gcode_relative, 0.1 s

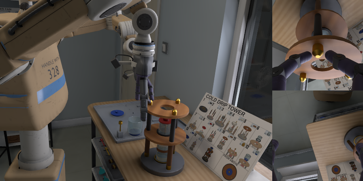R 366 -184 410, 0 0 -100, 0 100 0, 126, tips 0 -74 146, 0 74 147. L 450 139 303, 35 -21 -91, 48 88 -2, 21, tips 0 21 145, 0 -17 145. Base. Camera 274 -857 687, 11 94 -33, 99 -10 5

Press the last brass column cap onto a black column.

T1 G91 G1 X-0.3 Y-0.1 Z0.1
T2 G91 G1 X-0.3 Y0.1 Z0.0 A0.0 B0.0 C0.0 S27.3
T2 M100 (thumb) 0.0 -0.3 1.5
T2 M100 (index) 0.0 0.0 1.8
